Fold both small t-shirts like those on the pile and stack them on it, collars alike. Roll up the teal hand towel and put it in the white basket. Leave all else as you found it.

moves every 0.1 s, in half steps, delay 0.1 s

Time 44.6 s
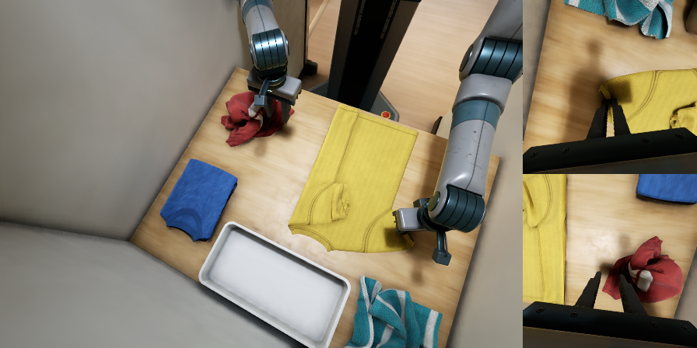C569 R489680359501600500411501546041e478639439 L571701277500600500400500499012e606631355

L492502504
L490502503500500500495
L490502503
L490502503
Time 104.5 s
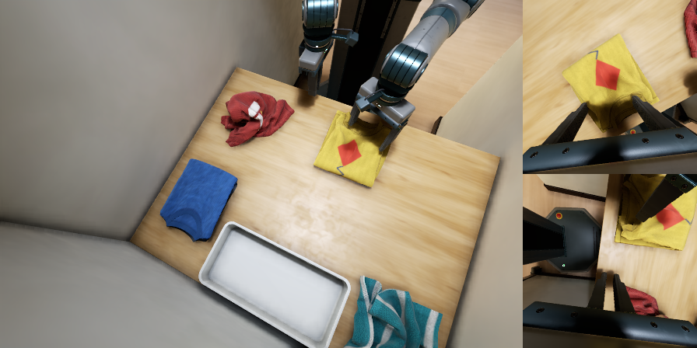C569 R517686384500599490454491412016e520636474 L553690343495600493434502575112e608641414

L472506478511458496505e465500454
L475506480508462496500e478500450
L478506483507466498504e488500450
L480506487505470497500e493500457
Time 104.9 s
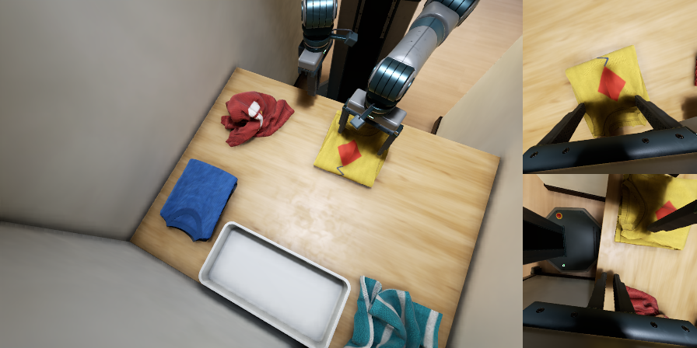C569 R517686384500599490454491412016e520636474 L548691340498600497419500559121e601641408

L484506488504476498500e493500464
L489508491504482498500e493500477
L492508494503488500500
L497512498
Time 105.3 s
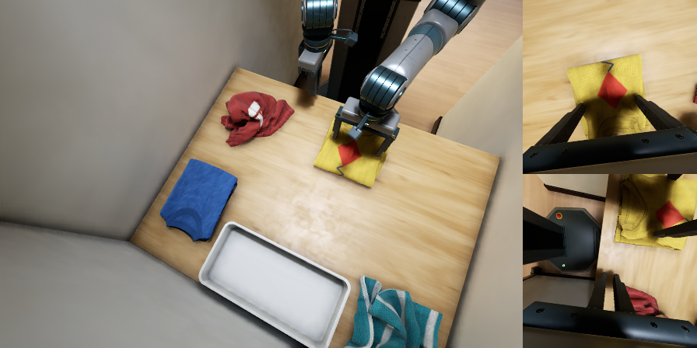C569 R517687384500599490454491412016e520635474 L546692338500600499413500548121e600641402

L500516500
L502520501
L502524501
L502524501
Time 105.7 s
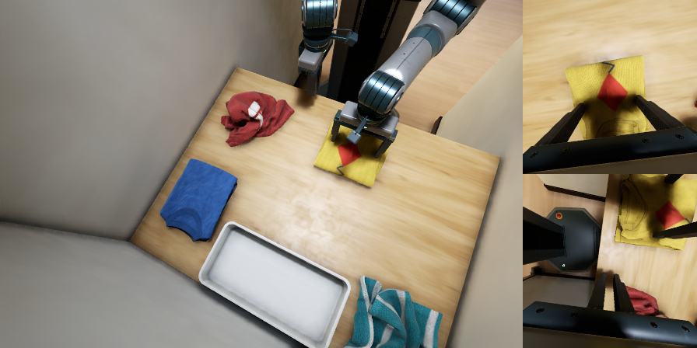C569 R517686384500599490454491412016e520635474 L545695338500600500411500546121e599641401

L502524501
L500520503
L500516503
L500510503
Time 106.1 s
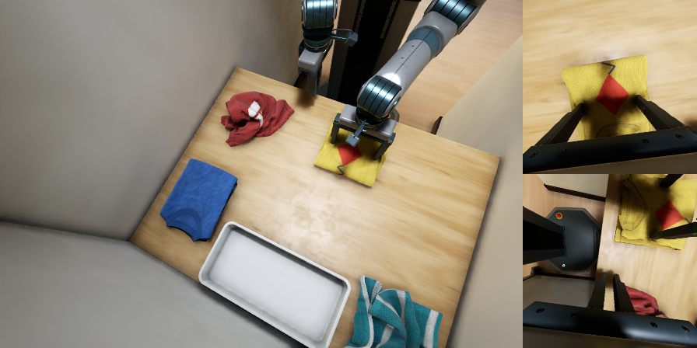C569 R517686384500599490454491412016e520636474 L545698338500600500411500546121e600641402

L502508501
hold
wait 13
L502504501500502500500
L502504501500506500500
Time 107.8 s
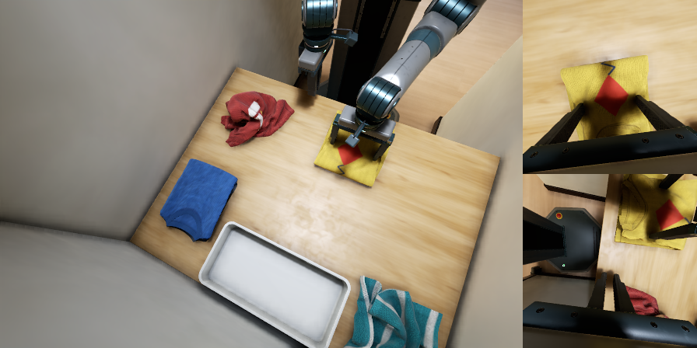C569 R517686384500599490454491412016e520636474 L545699338500600500411500546121e600641402

L500504500500508500500
L500504500500512500500
L500504500500516500500
L500504500500520500500
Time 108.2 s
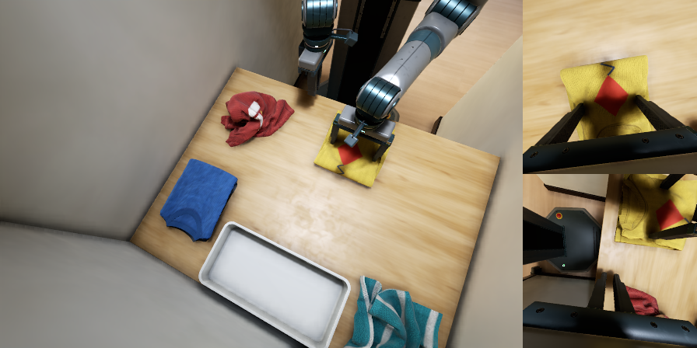C569 R517686384500599490454491412016e520636474 L545699338500600500413500549121e600641401

L497504500500524500500
L497504500500526500500
L497504498500530500500
L497504498500532500500
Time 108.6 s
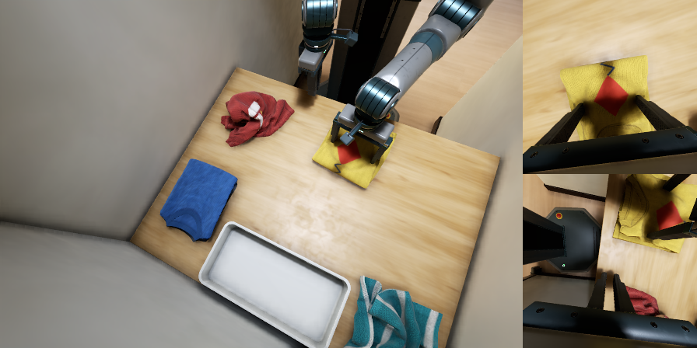C569 R517686384500599490454491412016e520636474 L545699337500600500419500559121e602641399

L497504498500536500500
L497504498500538500500
L498504499500540500500
L497504498502542501500
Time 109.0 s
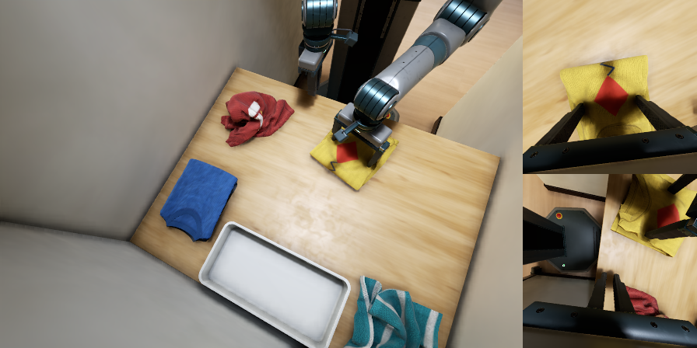C569 R517686384500599490454491412016e520636474 L544699336500600499431500572121e604641395

L497504498502544501500
L497504498501548498500
L497504498500548500500
L495504496500550500500
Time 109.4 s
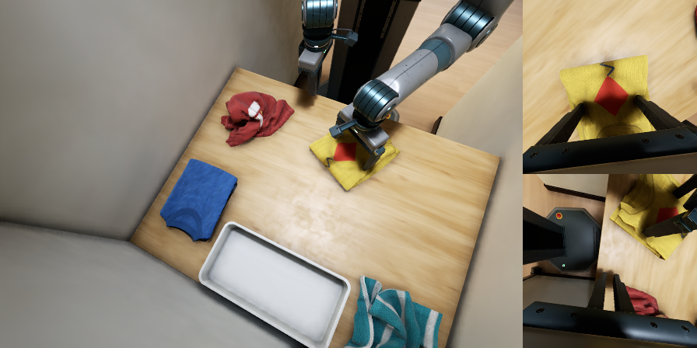C569 R517686384500599490454491412016e520636474 L543699336500600500449500586121e607641391

L497504495500550500500
L495504496500552500500
L495504496500552500500
L497504498500552500500
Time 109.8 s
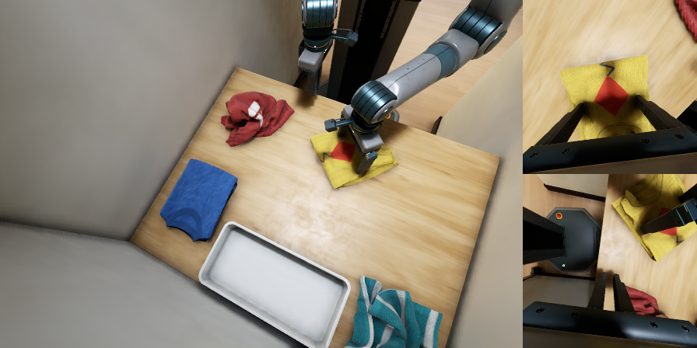C569 R517686384500599490454491412016e520636474 L542699335500600500472500596121e610641385

L497502498501550498500
L500504497501538498500
hold
L500504500
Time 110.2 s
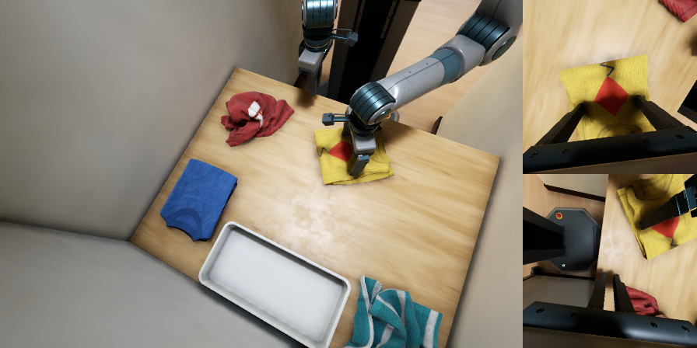C569 R517686384500599490454491412016e520636474 L542699334500600500495500600121e613640379

hold
hold
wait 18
L500504503500506500500
L499504502500510500500
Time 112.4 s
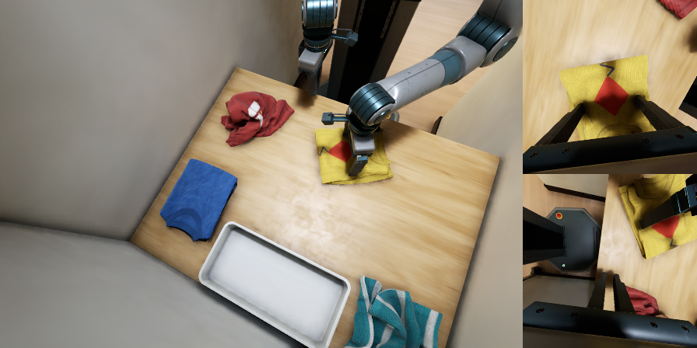C569 R517686384500599490454491412016e520636474 L542699334500600500497500600121e613640378

L499504502500516500500
L497504500500520500500
L497504500500526500500
L494504501500530500500
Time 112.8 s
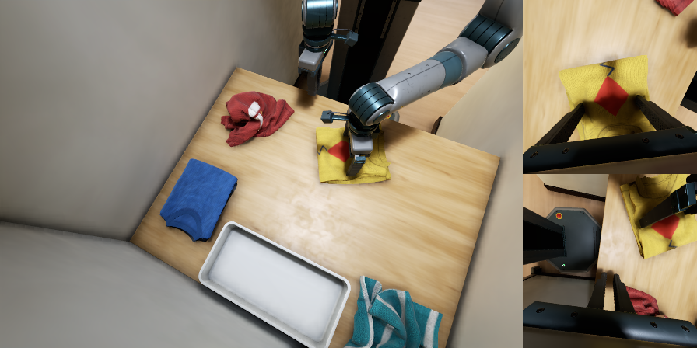C569 R517686384500599490454491412016e520636474 L541699334500600500504500600121e614640377

L494504501500536500500
L492502501502540501500
L492502501502544501500
L490504500500546500500
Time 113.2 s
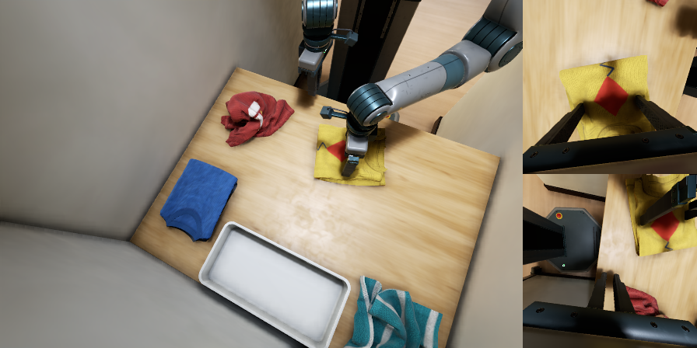C569 R517686384500599490454491412016e520636474 L540699334500600500522500598121e615639373

L491504498500550500500
L491504498500552500500
L490502500500554500500
L488502499500554500500
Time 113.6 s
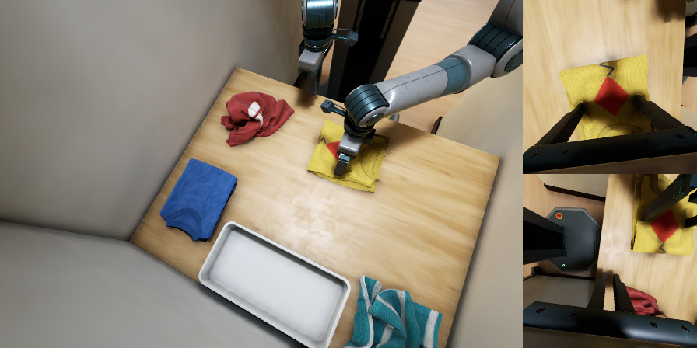C569 R517686384500599490454491412016e520635474 L538699333500600500545500589121e616637368

L488504499500554500500
L490504497500554500500
L488504499502556501500
L488502499502556501500
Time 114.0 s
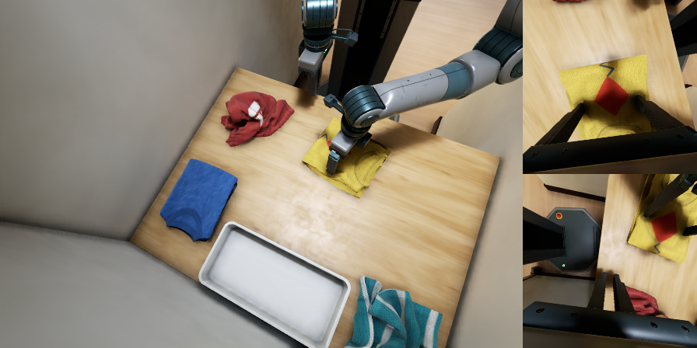C569 R517686384500599490454491412016e520635474 L537699333500600500565500576121e616635362

L488502499502556501500
L488502499500554500500
L490504500500554500500
L488504499500554500500
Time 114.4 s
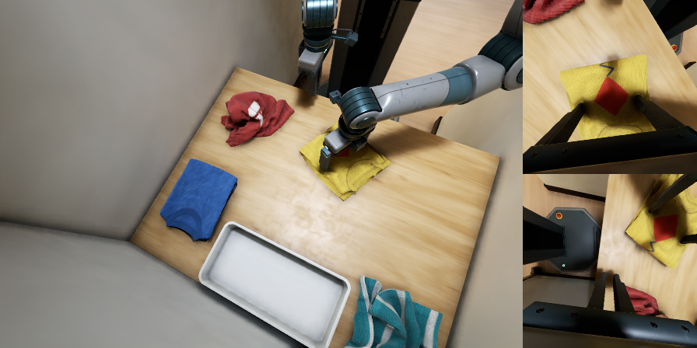C569 R517686384500599490454491412016e520635474 L535699332500600500586500552121e616633356

L488504499500554500500e494486472
L488502499500556500500
L490502500500556500500
L488502499500556500500
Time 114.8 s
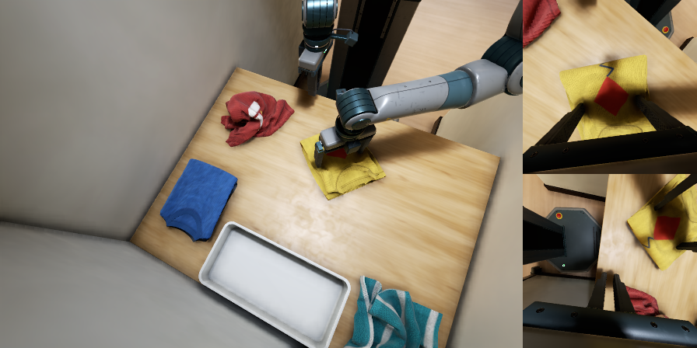C569 R517686384500599490454491412016e520635474 L533699332500600500596500526121e616630351

L488504499500554500500
L488504499500554500500
L490502500500554500500
L490502500500552500500
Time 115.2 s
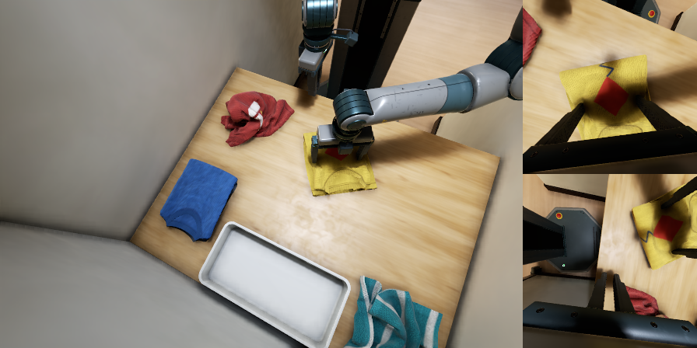C569 R517686384500599490454491412016e520635474 L531699331500600500600500499121e615628347

L490502500500550500500
L490504500501546498500
L491502498501542498500
L492504501501538498500
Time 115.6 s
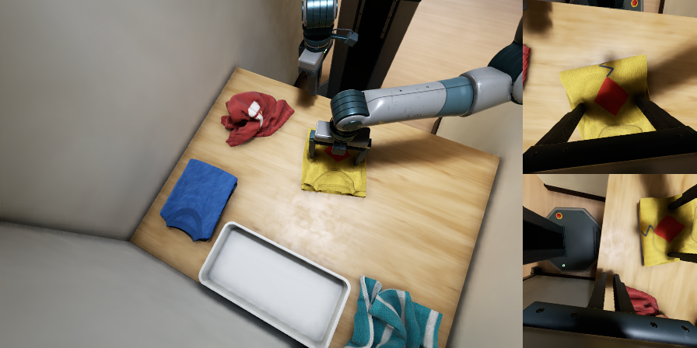C569 R517686384500599490454491412016e520635474 L529699331500600500597500474121e613625342

L494502501500532500500
L496502502500528500500
L498502503500524500500
L498502503500518500500
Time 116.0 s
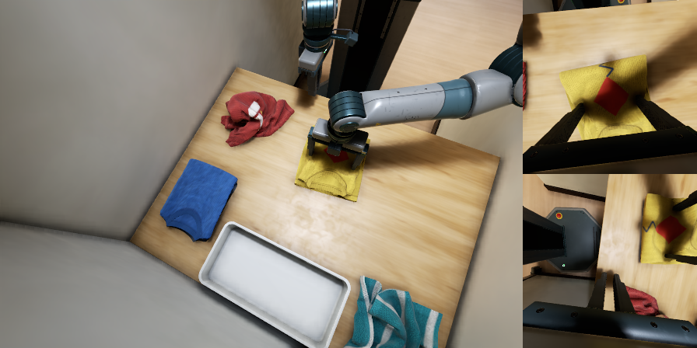C569 R517686384500599490454491412016e520635474 L528699330500600500591500459121e612623339

L499502502500514500500
L499494502
L499482502
L500466503
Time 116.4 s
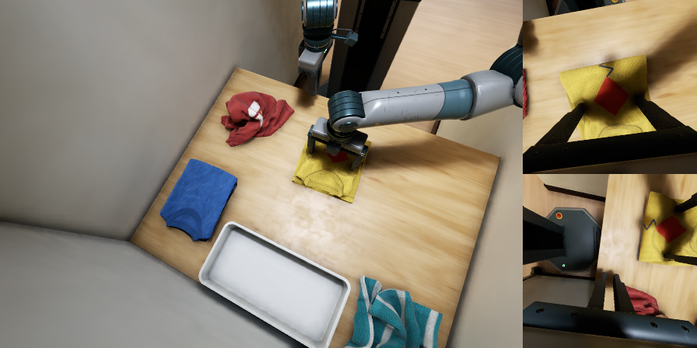C569 R517686384500599490454491412016e520635474 L528699330500600500588500453121e612622338

L502454501
L502452501
L502458501e501494493
L500472503
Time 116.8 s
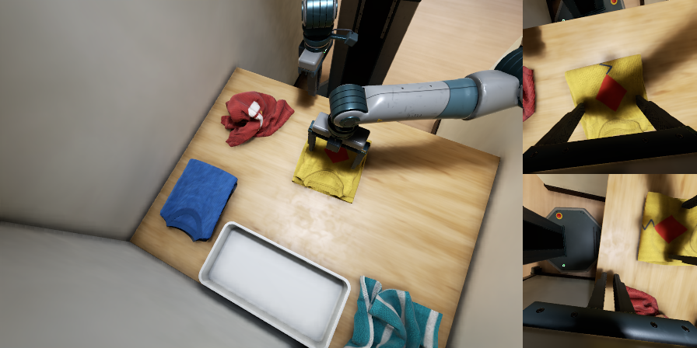C569 R517686384500599490454491412016e520635474 L528693330500600500588500452121e612621336

hold
hold
hold
hold
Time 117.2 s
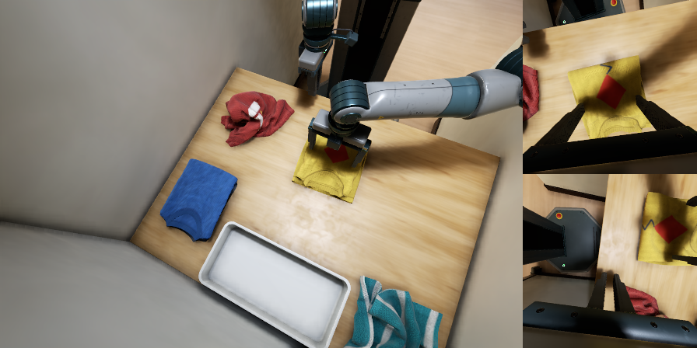C569 R517686384500599490454491412016e520635474 L528690330500600500588500452121e612620336

hold
hold
L502498501
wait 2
L500498503
L498496506500496503500
L495496513502490504500
L490494523504480508500e506522528
L485494532504472511500e508532545
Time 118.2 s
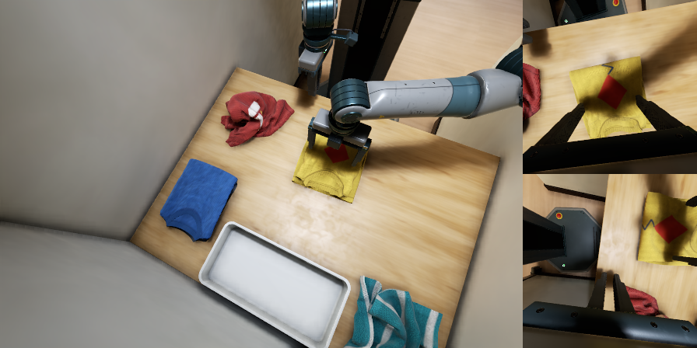C569 R517686384500599490454491412016e520635474 L528690331499600500588501453121e613621336

L483492538506460515500e513542561
L482490539506450518500e516546574
L488488539508440519500e521550587
L494488536508432519500e525554598
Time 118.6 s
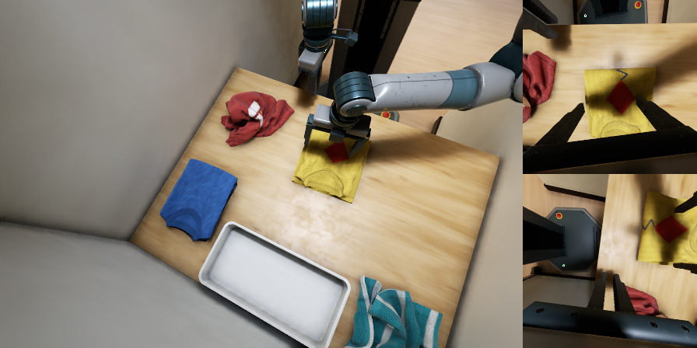C569 R517686384500599490454491412016e520635474 L525689336491600503596509474121e614626344

L504488531511424519500e527554608
L516488525512418517500e530552617
L532490517512412514500e531546623
L547494511511410511500e534540626
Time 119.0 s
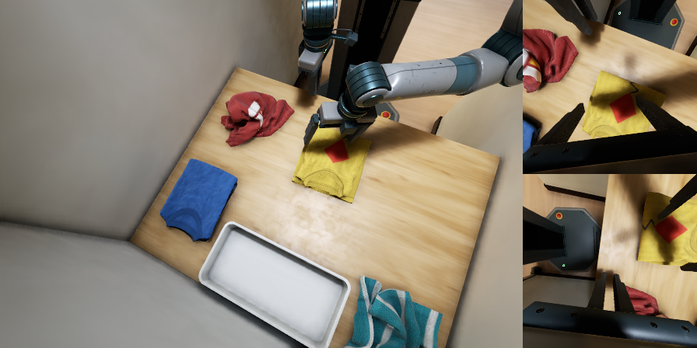C569 R517686384500599490454491412016e520636474 L525687341480598503597520514121e618634360

L562498505511410509500e535532627
L574502502511412506500e535526624
L583506501510416503500e533520617
L586508501510422500500e530514607
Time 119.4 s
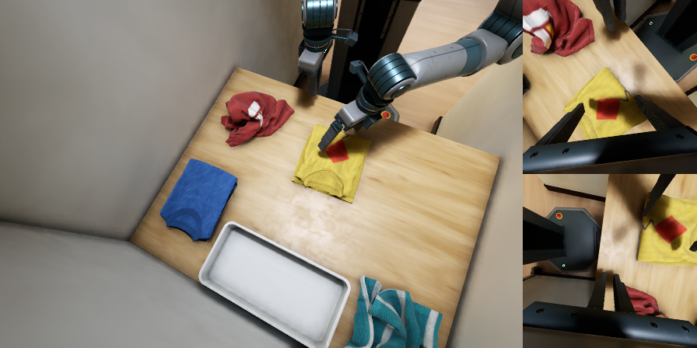C569 R517686384500599490454491412016e520635474 L534687342475597498579522558121e624640379

L584510503508430499500e527508595
L577508502507440498500e523504581
L566508503505452497500
L550504504502466497500
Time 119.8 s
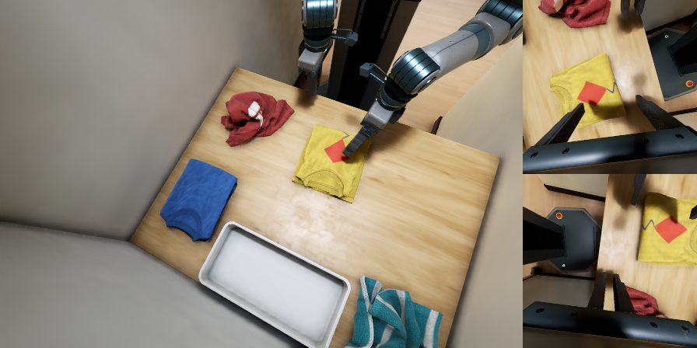C569 R517686384500599490454491412016e520636474 L547688342476597494553518583121e628642394

L530502503500480497500
L516500502500490497500
hold
hold
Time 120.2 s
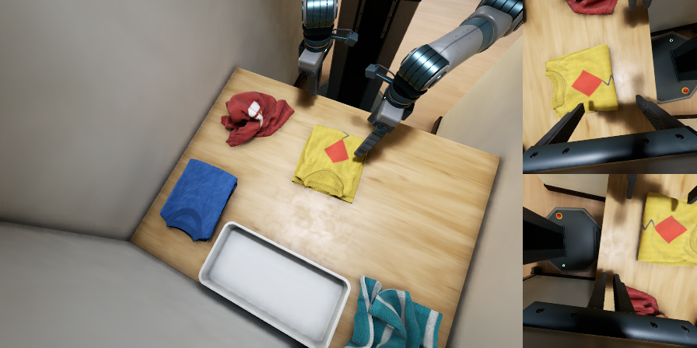C569 R517686384500599490454491412016e520636474 L552689342478597492543517589121e630642400

hold
R501500498
R504504482
R509510453498500503500
R514514417497498508500e519518424
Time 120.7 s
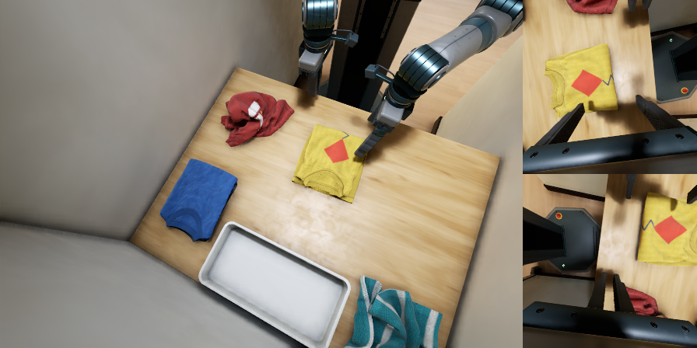C569 R518687383500599490454491412016e520636473 L552689342479597492542517589121e630642400

R519514385496498512500e527522397
R524510369493496515500e531520382
R525504374493496515500e528516387
R520498399494496511500e522510410 L502500501
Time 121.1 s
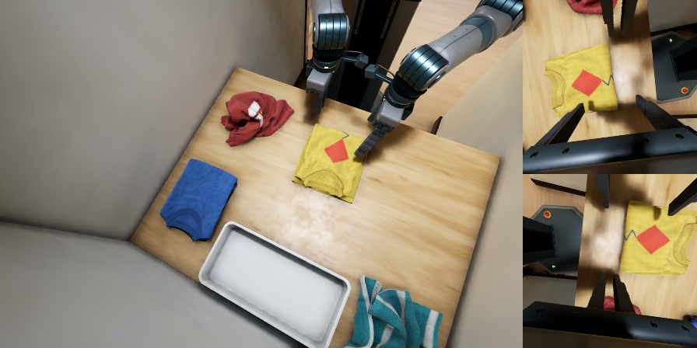C569 R520689366495599488456487411016e523639460 L552689342479597492542516589121e630642400

R512496439
R505496471498498503500
hold
hold
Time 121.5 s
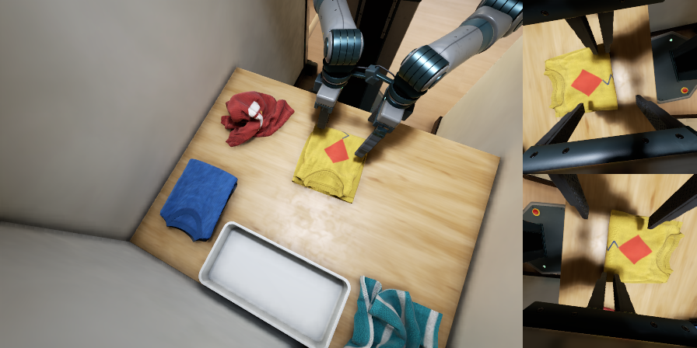C569 R522689356491599486458483411016e526640448 L552689342478597492542516589121e630642400

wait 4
R502498504
hold
hold
hold
